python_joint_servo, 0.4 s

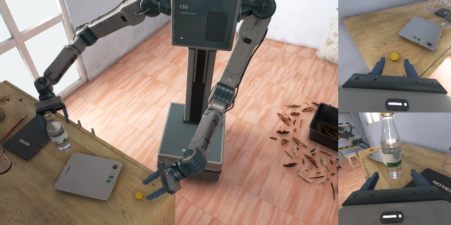R joints -2 60 77 -41 46 -87, 595 -569 69, 79 56 -26, 58 -82 0, 92. L joints 48 -17 47 35 -64 119, 804 -113 39, 36 -74 -58, -90 -44 0, 54. Torso joints 731. Camera 1256 47 982, -66 -12 -74, -18 98 0
right.servo_j([-0.036, 1.055, 1.349, -0.722, 0.798, -1.521])
right.gripper.move(0.092)
left.servo_j([0.840, -0.298, 0.815, 0.608, -1.118, 2.071])
left.gripper.move(0.054)
torso.move(0.731)

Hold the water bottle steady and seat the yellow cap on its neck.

right.servo_j([-0.021, 1.045, 1.359, -0.755, 0.792, -1.492])
right.gripper.move(0.089)
left.servo_j([0.846, -0.299, 0.802, 0.609, -1.112, 2.068])
left.gripper.move(0.051)
